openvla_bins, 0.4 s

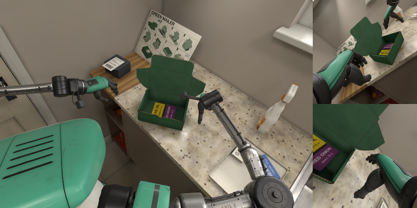R 210 34 892, 1 66 75, 27 -73 63, 96, tips 15 -17 120, 21 110 121, 4 111 122, -12 111 119, -27 106 101. L -204 -35 847, 24 43 87, -76 64 -10, 37, tips 15 -21 124, 21 -73 126, 3 -72 126, -13 -73 121, -27 -76 110. Base. Camera 1708, 5 -65 -76

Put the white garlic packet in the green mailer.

182 160 110 125 160 164 255 128 128 128 128 128 128 128 128 128 128 128 128 128 128 128 128 128 128 128 128 128 98 128 128 128 128 128 128 128 128 128 128 128 128 128 128 128 128 128 128
